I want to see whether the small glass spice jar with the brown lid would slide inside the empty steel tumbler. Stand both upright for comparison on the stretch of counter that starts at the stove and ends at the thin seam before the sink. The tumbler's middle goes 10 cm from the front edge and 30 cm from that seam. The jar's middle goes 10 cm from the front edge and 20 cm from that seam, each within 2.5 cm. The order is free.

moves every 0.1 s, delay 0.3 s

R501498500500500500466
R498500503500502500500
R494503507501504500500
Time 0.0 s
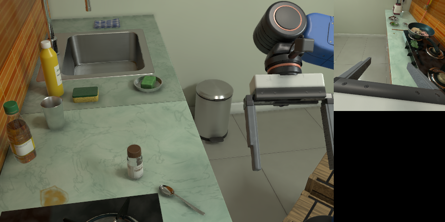C535 R560609362503562422400504499128

R487507513502508499500
R478512520503512498500
R471515525504516497500
R468517528504518497500
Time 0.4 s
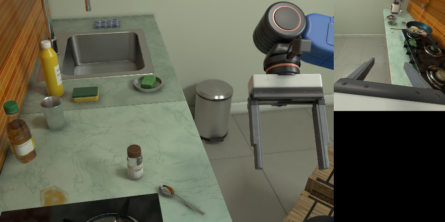C535 R555611366496563423400505509094

R468517530504518498500
R468518530505518498500
R468518530505519497500
R468518530505519497500
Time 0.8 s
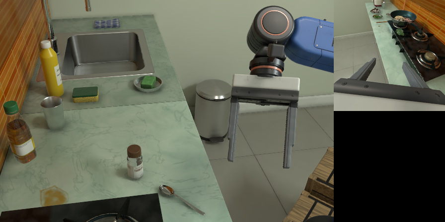C535 R542618376482567428405508531094

R468518531505519498500
R468517531505519498500
R468517531505519498500
R468517531505519498500
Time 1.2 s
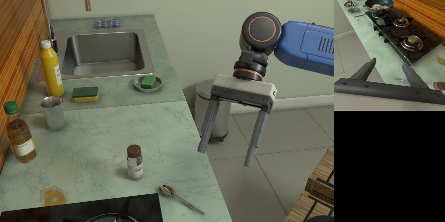C535 R528627389467573440418509556094

R469517531505519498500
R469517531504519497500
R469517531504519497500
R469518531505518498500
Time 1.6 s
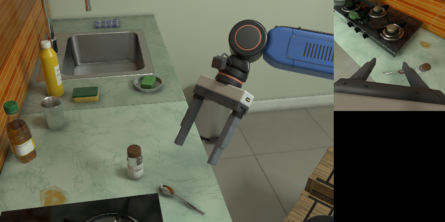C535 R513635402456578456437508577094

R470517531505518498500
R470517532505519498500
R473515530505518498500
R476513525504516498500
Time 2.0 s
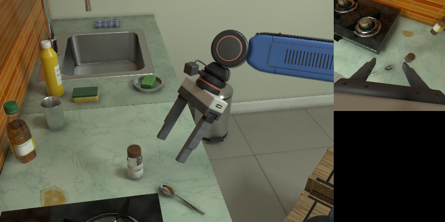C535 R499644416450582473460506592094

R482509519503512499500
R489505513502507500500
R496501507501504500500
R499499502
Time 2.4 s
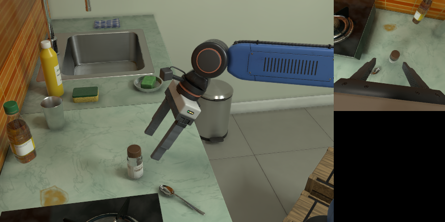C535 R488651427449585490483501598094

hold
R501498500
hold
hold
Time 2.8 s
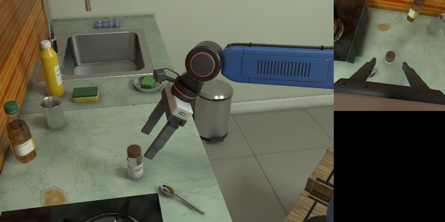C535 R487652429449585492486501599094

hold
R503497500
R503496500
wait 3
R499503500
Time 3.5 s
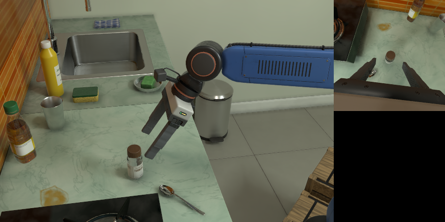C535 R487651428448585492486501599094

R495510500
R489520499
R485528499
R484531499
R484528499
